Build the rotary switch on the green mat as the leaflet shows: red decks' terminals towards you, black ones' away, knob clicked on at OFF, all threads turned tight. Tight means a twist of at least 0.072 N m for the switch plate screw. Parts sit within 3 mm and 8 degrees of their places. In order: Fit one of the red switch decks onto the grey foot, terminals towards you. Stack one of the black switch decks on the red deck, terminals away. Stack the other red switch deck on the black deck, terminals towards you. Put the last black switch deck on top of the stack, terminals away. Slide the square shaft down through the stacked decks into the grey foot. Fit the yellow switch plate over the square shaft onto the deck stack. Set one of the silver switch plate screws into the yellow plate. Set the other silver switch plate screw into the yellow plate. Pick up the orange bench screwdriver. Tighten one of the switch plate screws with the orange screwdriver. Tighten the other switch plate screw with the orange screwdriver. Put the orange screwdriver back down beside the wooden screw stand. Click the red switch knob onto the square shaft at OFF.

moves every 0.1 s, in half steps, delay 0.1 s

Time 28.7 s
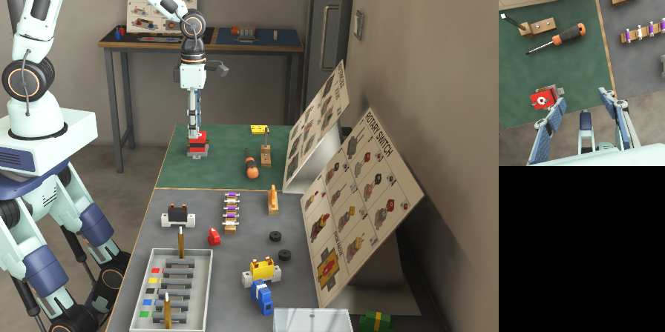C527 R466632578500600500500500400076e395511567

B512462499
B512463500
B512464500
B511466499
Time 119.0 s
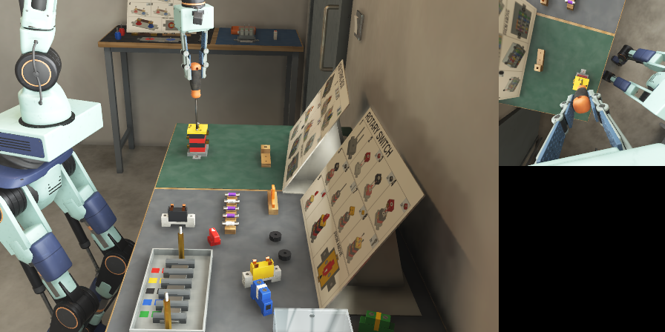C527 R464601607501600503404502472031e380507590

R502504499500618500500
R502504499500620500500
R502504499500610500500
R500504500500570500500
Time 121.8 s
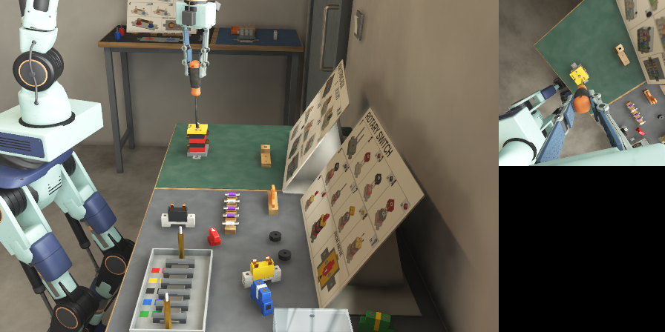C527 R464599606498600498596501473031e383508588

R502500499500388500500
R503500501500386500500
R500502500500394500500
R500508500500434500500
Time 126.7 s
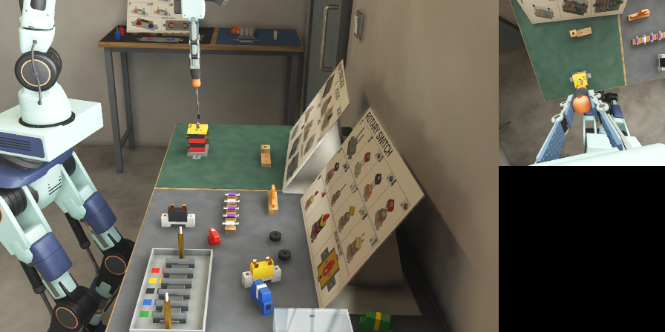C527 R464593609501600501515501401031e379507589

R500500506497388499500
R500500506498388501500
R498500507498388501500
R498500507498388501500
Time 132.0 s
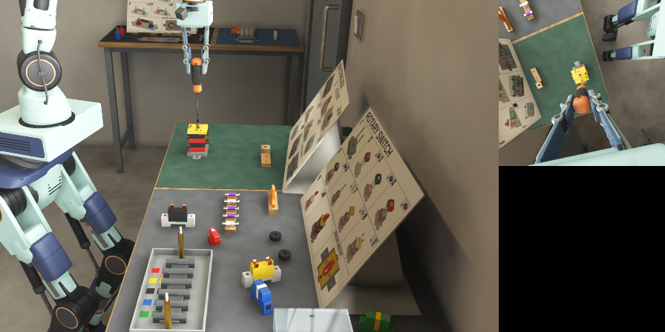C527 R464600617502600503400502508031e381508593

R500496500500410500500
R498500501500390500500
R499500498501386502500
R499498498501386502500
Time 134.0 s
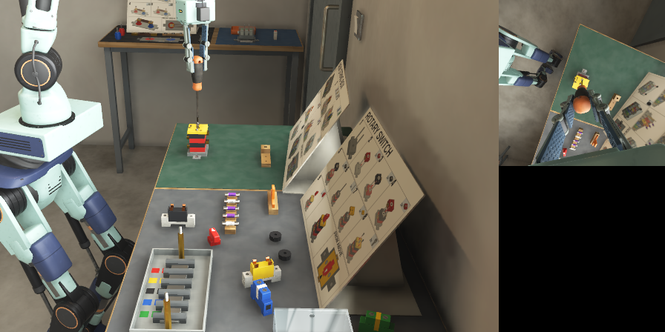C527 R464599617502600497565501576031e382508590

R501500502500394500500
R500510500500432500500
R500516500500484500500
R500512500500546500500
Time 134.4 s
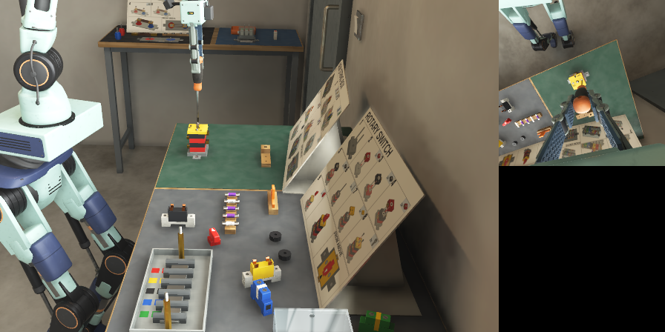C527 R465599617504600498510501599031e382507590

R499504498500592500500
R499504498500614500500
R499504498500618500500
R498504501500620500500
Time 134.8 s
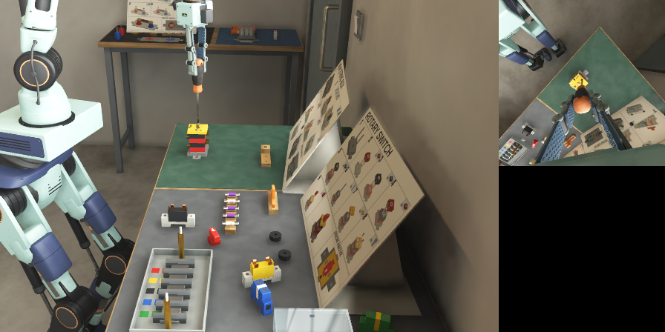C527 R465600617503600497561501579031e383508591

R498504501500620500500
R498504501500618500500
R499504498500620500500
R498504501500618500500e504502511
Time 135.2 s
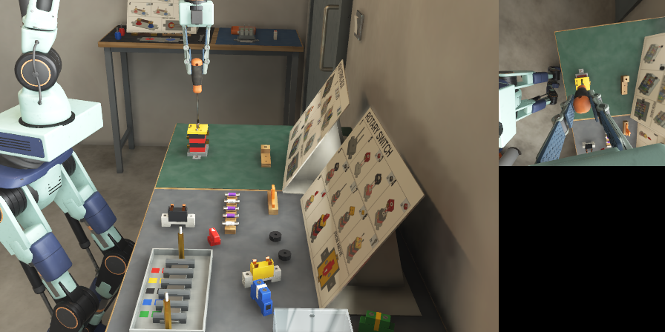C527 R464600617500600497600500503031e384508592

R498504501500618500500
R498504501500618500500
R500504500500620500500
R500504500501618502500
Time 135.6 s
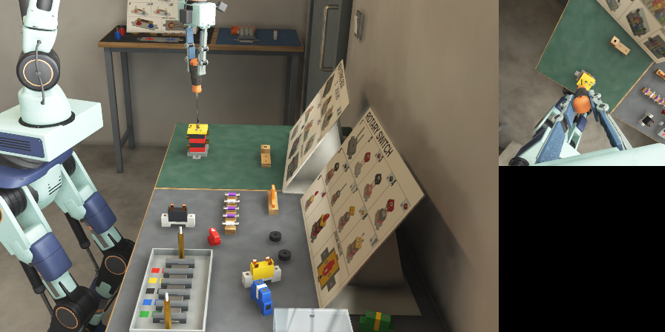C527 R464600617498600499566500425031e384508593

R501504502500618500500
R499504503500620500500
R499504503500618500500
R501504502500618500500
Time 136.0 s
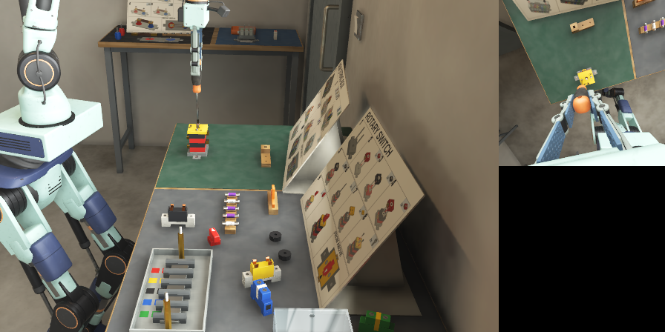C527 R464600617498600502473501404031e383508593

R501504502500618500500
R500504500500620500500
R500504500500618500500
R502504499500620500500
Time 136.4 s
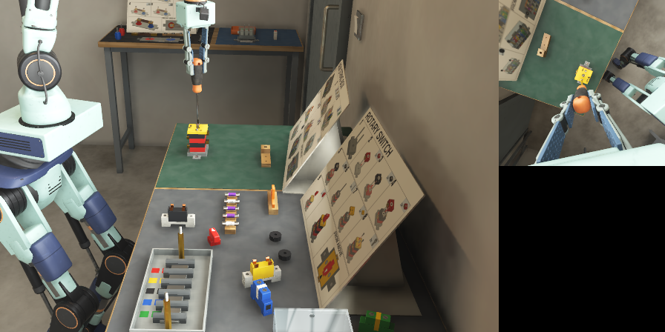C527 R464600617501600503409502459031e382508593

R502504499500612500500
R500504500500570500500
R500504500500524500500
hold
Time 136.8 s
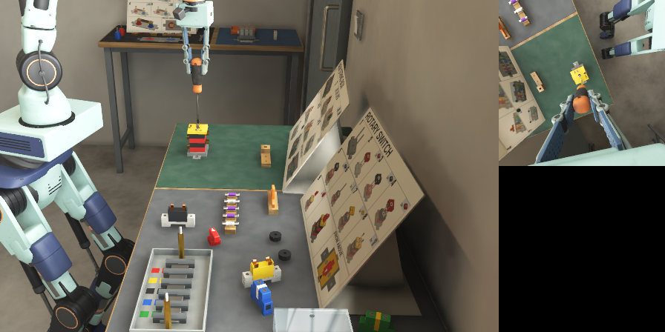C527 R464600617503600503402502521031e381507594

hold
R500494500500502500500
R500486500500494500500
R498488501500454500500
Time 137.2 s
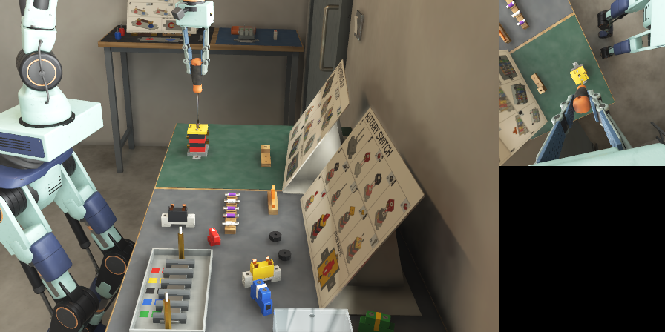C527 R464600617502600503402502522031e381507594

R497496499500410500500
R499498498501392502500
R500498500501388502500
R500500500500386500500
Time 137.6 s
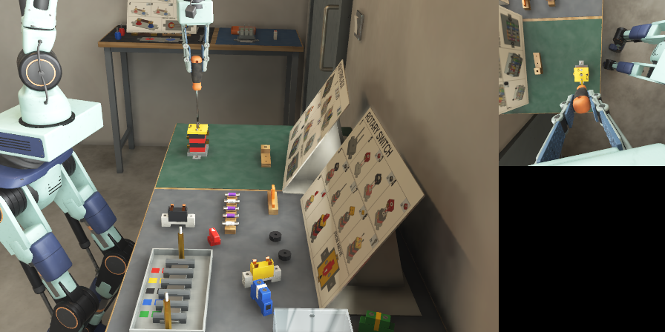C527 R464599617500600504406502467031e381508593

R500500500500386500500
R499500498500386500500
R499500498500386500500
R499500498500386500500
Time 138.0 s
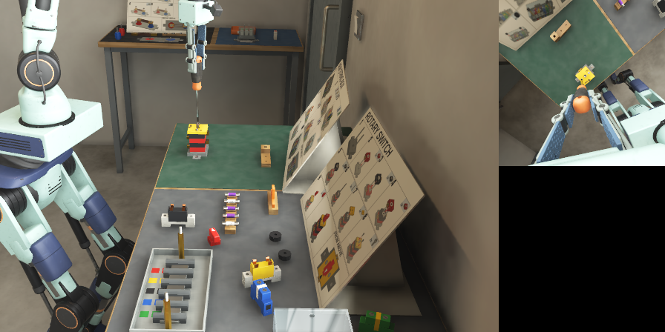C527 R464599617498600502463501407031e383508593

R500500500500386500500e504502505
R500500500501388502500
R500500500500388500500
R501500497500386500500
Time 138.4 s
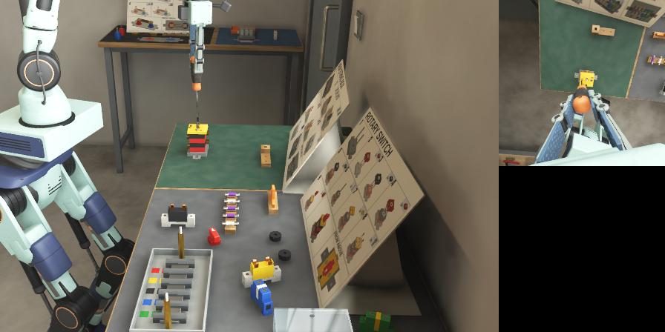C527 R464599617497600500546501411031e384508593

R501498497500386500500
R502498499500386500500
R502500499500386500500
R500500500500386500500
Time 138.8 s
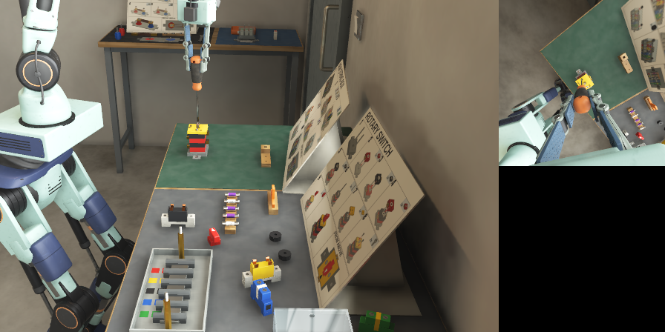C527 R464598617499600497597501477031e384508592

R500500500500388500500
R501500502500386500500
R501498502501386502500
R502498499501388502500
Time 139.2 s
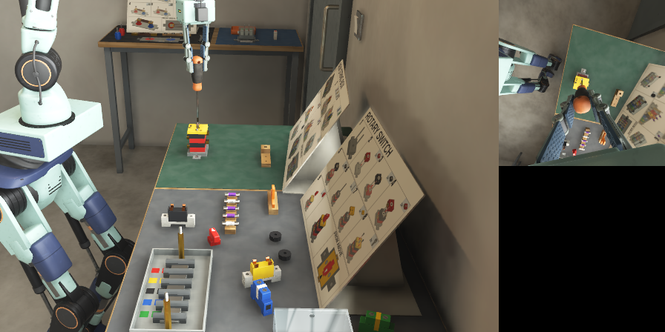C527 R464599617502600497574501567031e383508591

R501500502502394499500
R499510503502434499500
R500516500500484500500
R502512499500544500500
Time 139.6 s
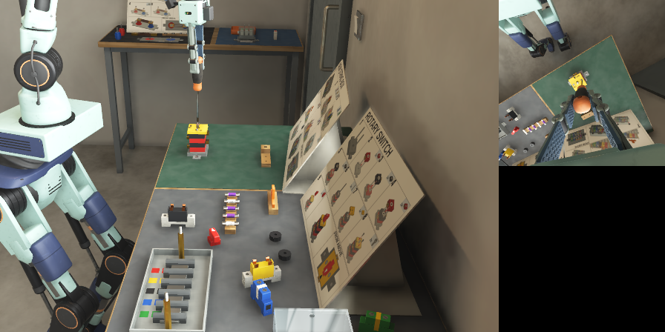C527 R464600617503600499523501597031e382508590

R500504500500592500500
R497504499500614500500
R499504498500618500500
R497504499500620500500
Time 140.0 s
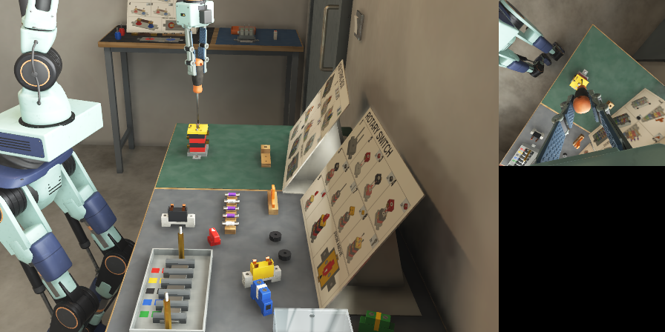C527 R464601617502600497578500562031e383508591

R500504500501618502500
R498504501501618502500
R498504501500620500500
R498504501500620500500e502500512
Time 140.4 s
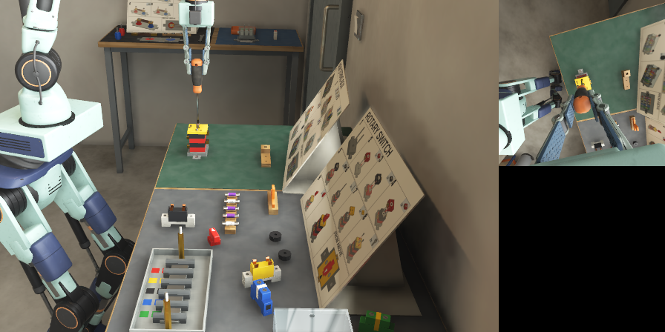C527 R464601617499600497598501479031e385508592

R498504501501618502500
R499504503501618502500
R499504503500620500500
R499504503500618500500
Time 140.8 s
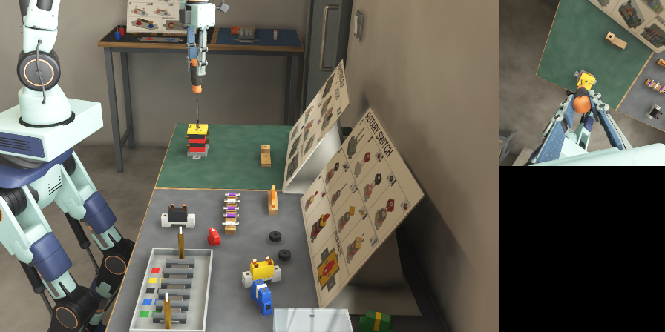C527 R464601617497600499555501417031e385508594

R499504503500620500500
R500504500500620500500
R500504500500618500500
R500504500500618500500
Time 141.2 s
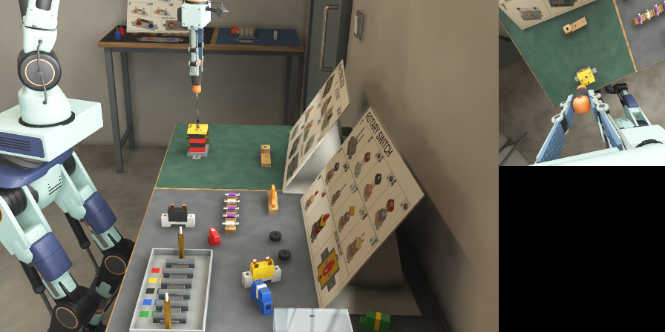C527 R464601617498600502461501408031e383508594

R501504502500618500500
R501504502500618500500
R502504499500620500500
R502504499500620500500
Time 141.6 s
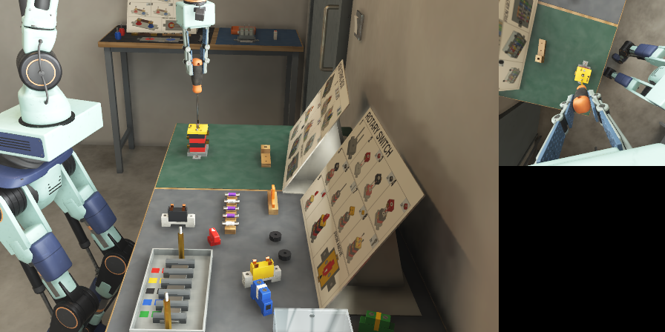C527 R464601617501600503408502461031e382508594

R502504499500610500500
R500504500500570500500
hold
hold
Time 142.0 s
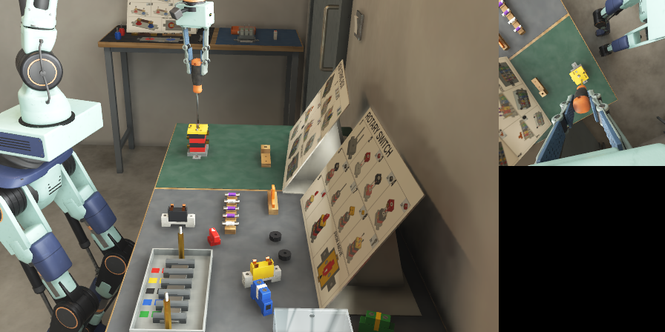C527 R464601617503600503405502533031e381507594

R500504500500502500500
hold
hold
R500494500
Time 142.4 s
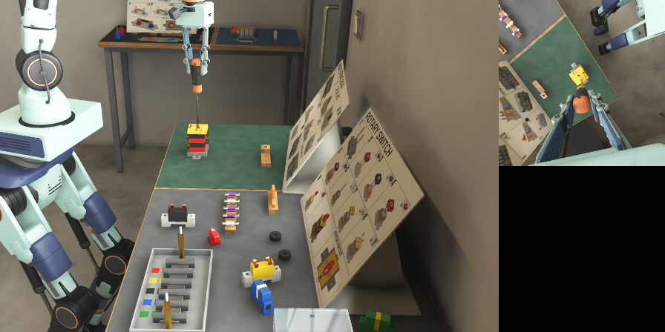C527 R464601617503600503406502535031e381507594

R500486500500492500500
R500486500500452500500
R498496501500410500500
R500500500501392502500
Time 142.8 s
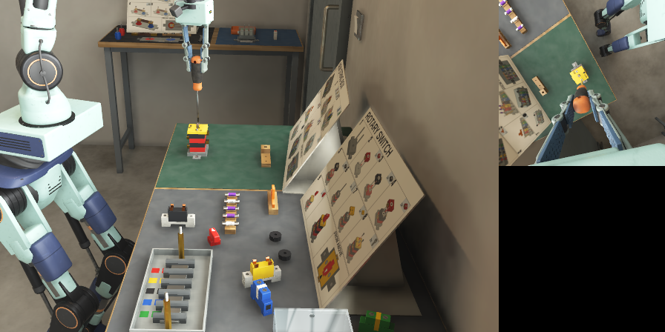C527 R464599617502600503401502511031e381507593

R500500500501388502500
R499500498500388500500
R497500499500386500500
R498498501500388500500
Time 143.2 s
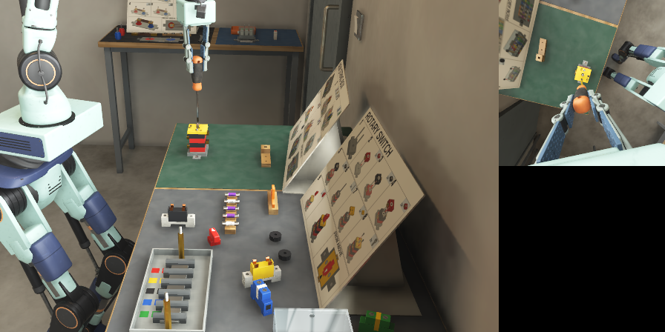C527 R464599617499600503426501432031e383508593

R500500500500388500500
R499500498500386500500
R501500497500386500500
R501498497500386500500e502502506
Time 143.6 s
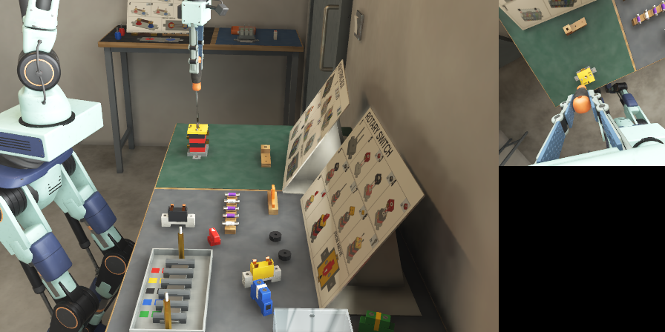C527 R464599617497600501503501400031e384508593

R499500498500388500500
R500500500500386500500
R502500499500386500500
R502500499501386502500
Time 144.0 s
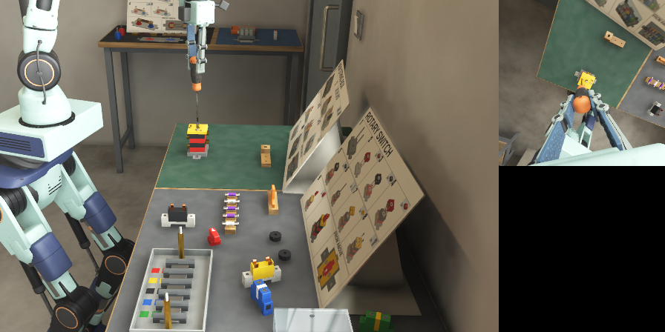C527 R464599617498600499570501428031e384508593

R502500499500386500500
R500500500500386500500
R500498500500386500500
R501498502500386500500
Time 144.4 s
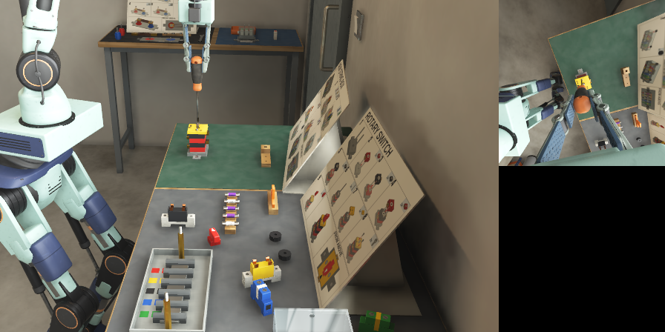C527 R464599617499600497600501506031e384508592

R502500499500386500500
R501500502500388500500
R501500502500394500500
R500508500500434500500
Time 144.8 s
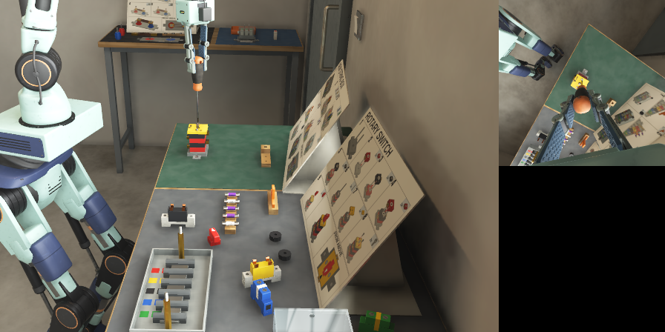C527 R465599617503600497552501585031e382508591

R500516500502484499500
R500512500500546500500
R499504498500594500500
R499504498501614502500
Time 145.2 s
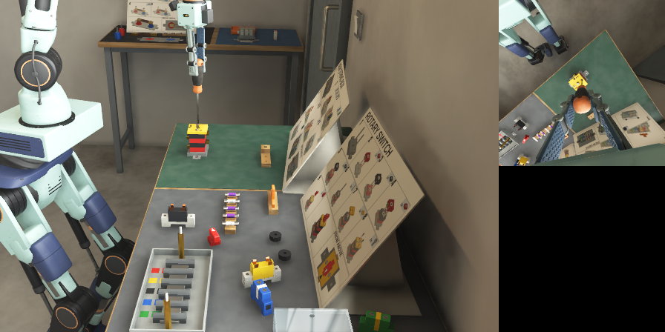C527 R465601617503600498549501587031e383508591

R499504498501616502500
R498504501500618500500
R496504501500618500500
R498504501500620500500
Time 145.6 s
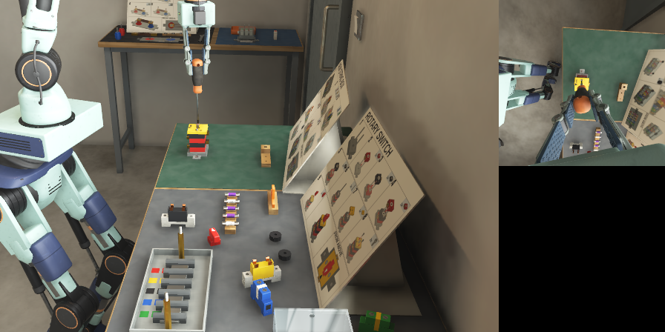C527 R464601617500600497600500510031e384508592

R498504501501620502500
R498504501501618502500
R498504501500618500500
R499504503500618500500
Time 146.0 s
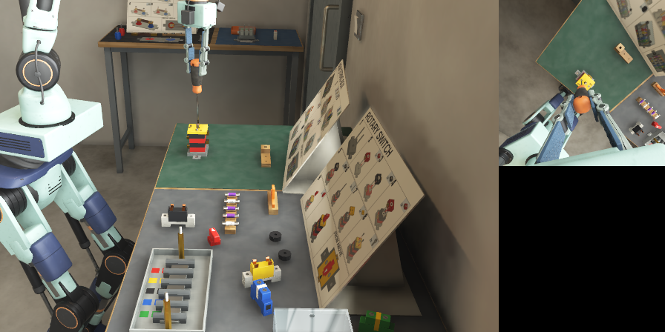C527 R464601616498600499571501429031e385508593

R499504503501618502500
R501504502501618502500e497500510
R499504503500618500500
R499504503500618500500
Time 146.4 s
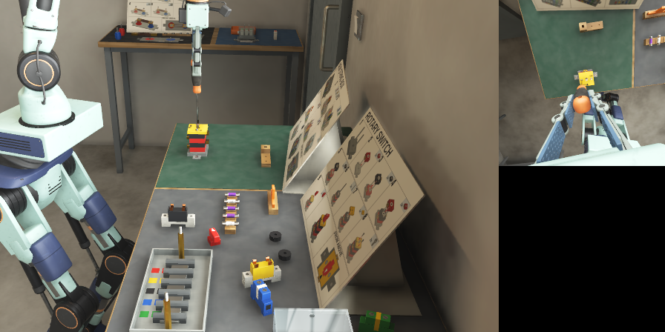C527 R464601617497600501501501400031e384508594

R501504502500618500500
R501504502502618499500
R501504502500618500500
R501504502500618500500
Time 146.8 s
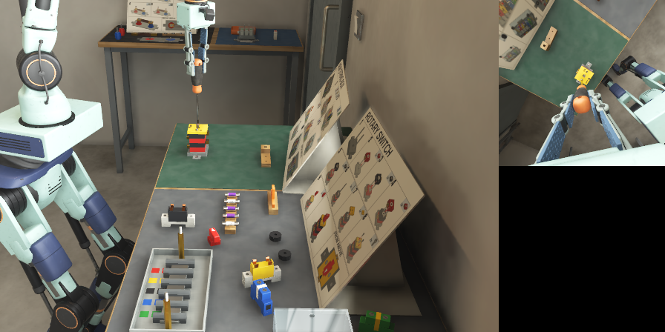C527 R464601617500600503417502444031e382508594

R503504501500618500500
R502504499500618500500
R500504500500610500500
R500504500500570500500
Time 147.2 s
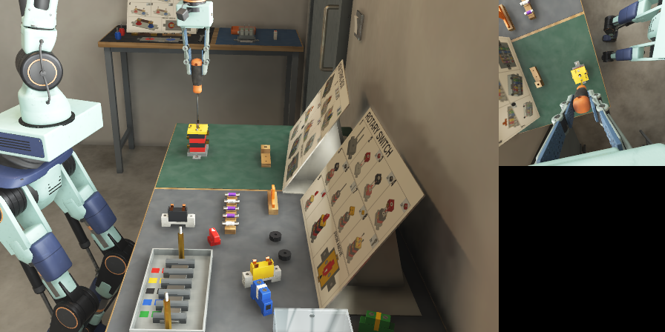C527 R464601617502600503401501517031e381508594

R500504500500528500500
hold
hold
R500494500
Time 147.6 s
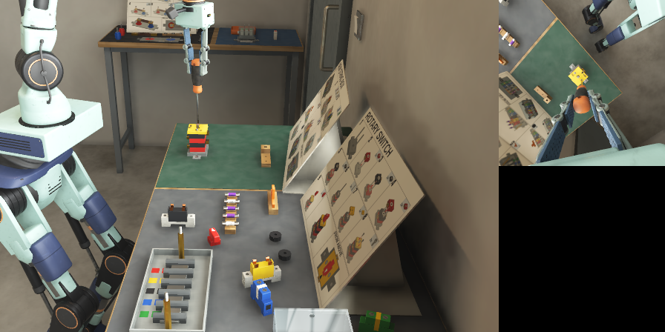C527 R464601617503600503412501547031e381508594

R500486500500492500500
R498486501500452500500
R498496501500410500500
R500500500500390500500
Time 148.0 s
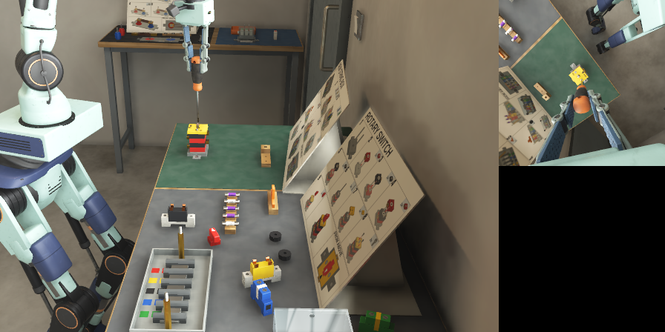C527 R464599617503600503406501533031e380507594

R500500500500388500500
R498498501500386500500
R498500501500388500500
R499500498501386502500
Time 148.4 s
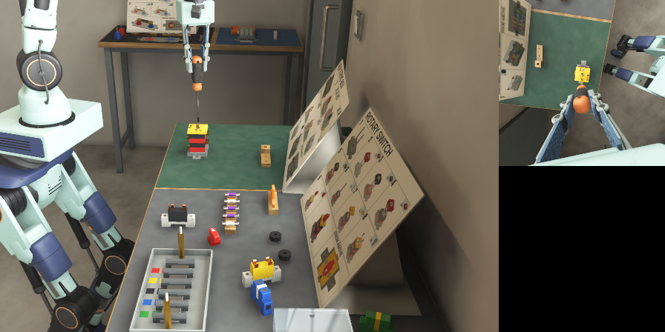C527 R464599617500600503418502443031e382508594

R499500498501386502500
R499500498500388500500
R499500498500386500500
R499498498500384500500
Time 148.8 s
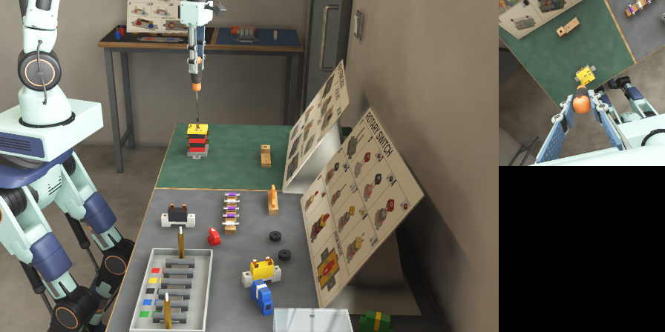C527 R464599617497600502489501401031e384508593

R502500499500388500500
R502500499500388500500e499500504
R501500497500388500500
R500500500500386500500
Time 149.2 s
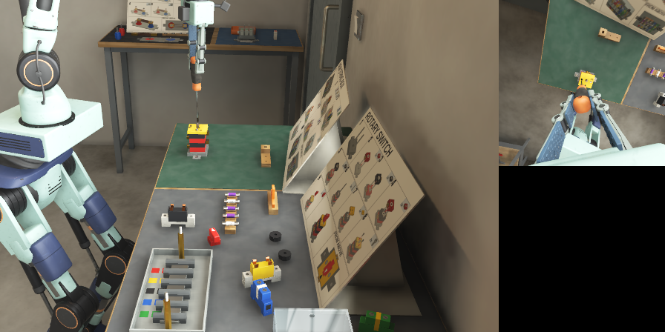C527 R464599617497600499568501427031e384508594

R501500497500386500500
R502500499500386500500
R501498502500386500500
R501498502500388500500
